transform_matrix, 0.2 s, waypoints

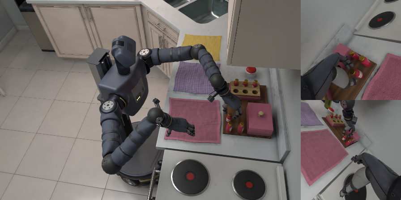R 469 -221 1082, 0 0 -100, 82 58 0, 96, tips 15 -12 123, 21 106 124, 4 106 125, -13 107 122, -28 104 102. L 661 40 992, 0 0 -100, -98 18 0, 35, tips 15 -22 124, 23 -71 125, 7 -72 125, -10 -40 66, -22 -39 59. Base. Camera 752 -866 2196, -35 54 -77, 90 42 -11
right matrix: -0.577 0.817 -0.002 0.469 0.817 0.577 -0.002 -0.221 0.000 -0.003 -1.000 1.082; gripper: 0.096; thumb: 0.015 -0.012 0.123; index: 0.021 0.106 0.124; middle: 0.004 0.106 0.125; ring: -0.013 0.107 0.122; little: -0.028 0.104 0.102
left matrix: -0.175 -0.984 -0.004 0.661 -0.985 0.175 0.001 0.040 0.000 0.004 -1.000 0.992; gripper: 0.035; thumb: 0.015 -0.022 0.124; index: 0.023 -0.071 0.125; middle: 0.007 -0.072 0.125; ring: -0.010 -0.040 0.066; little: -0.022 -0.039 0.059
base: 0.000 0.000 0.000

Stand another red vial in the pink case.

left gripper: 0.025; thumb: 0.015 -0.027 0.124; index: 0.023 -0.066 0.125; middle: 0.007 -0.067 0.125; little: -0.021 -0.039 0.059
